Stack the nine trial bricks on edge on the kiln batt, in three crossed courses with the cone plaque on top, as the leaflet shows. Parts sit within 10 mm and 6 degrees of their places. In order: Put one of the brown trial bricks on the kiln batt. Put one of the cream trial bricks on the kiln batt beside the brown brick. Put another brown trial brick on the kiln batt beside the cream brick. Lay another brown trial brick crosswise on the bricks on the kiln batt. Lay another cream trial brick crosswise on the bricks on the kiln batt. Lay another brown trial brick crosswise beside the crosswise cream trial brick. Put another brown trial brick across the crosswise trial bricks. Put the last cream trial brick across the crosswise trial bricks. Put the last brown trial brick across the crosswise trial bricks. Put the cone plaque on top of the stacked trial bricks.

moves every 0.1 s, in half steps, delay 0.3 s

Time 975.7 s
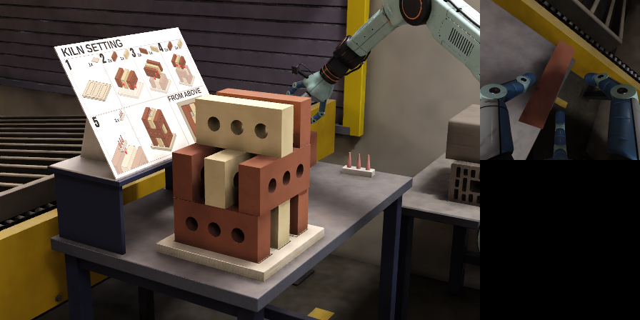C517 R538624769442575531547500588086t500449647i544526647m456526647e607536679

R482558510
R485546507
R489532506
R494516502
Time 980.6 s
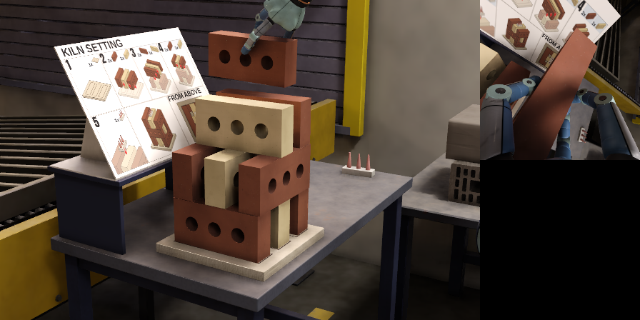C517 R504554652442573537547493588037t500458647i506518640m490516641e623490618

R471490396496498501500
R474494397
R475502399
R475512399
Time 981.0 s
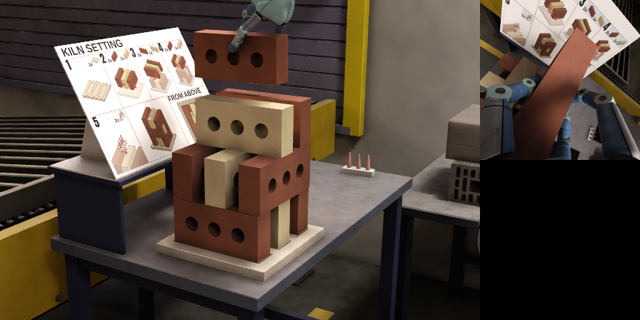C517 R496551629444576533545495589037t500458647i505518640m490516641e616492615

R482532409
R490558425
R497574448500500500500
R501576466
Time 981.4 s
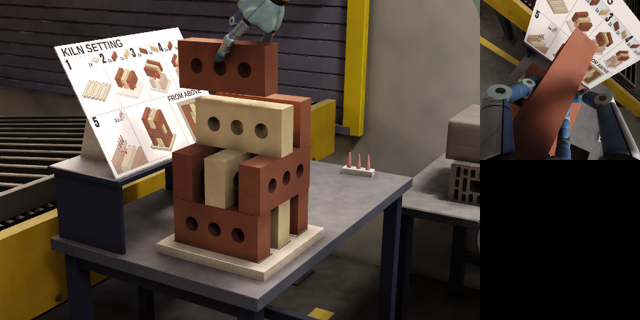C517 R490555607443576533545495589037t500458647i505518640m490516641e607496608

R504562482499500503500
R506540492
R508516497
R506500500
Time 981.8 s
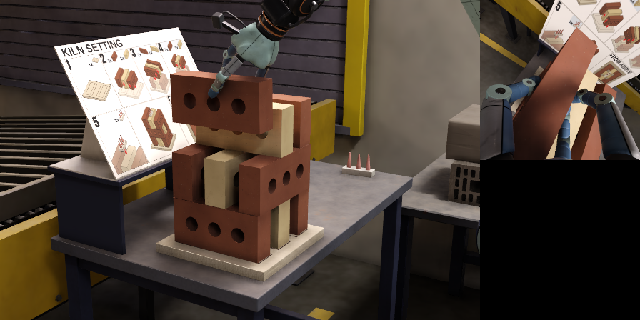C517 R488572597444576533545495589037t500458647i505518640m490516641e601499604

hold
hold
R504500499
R504510499501500502500
